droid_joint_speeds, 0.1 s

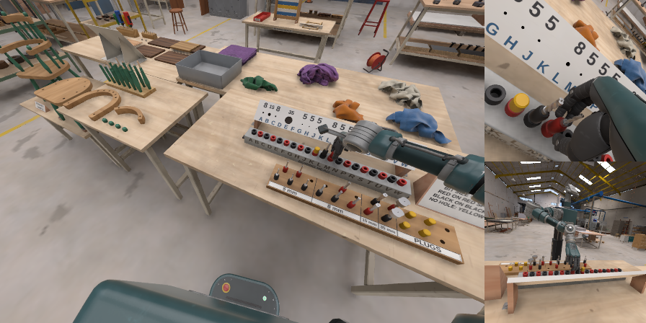R joints 89 52 -108 93 48 -56 75, 638 -255 90, 3 -3 -100, 97 -26 3, 17, tips 14 28 123, 25 62 125, 6 58 125, -10 43 56, -22 41 51. Torso joints 738. Base. Camera 127 11 612, 59 13 -79, 22 -98 0

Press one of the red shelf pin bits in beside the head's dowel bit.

[0.18, 0.10, 0.09, 0.13, 0.22, -0.13, -0.26, 0.58, 0.004, -0.012, 0.005, -0.005, 0.017, 0.003, 0.000, 0.031, 0.001, 0.000, -0.001, 0.017, 0.000, -0.001, 0.012, 0.000, 0.000, 0.000, 0.00]
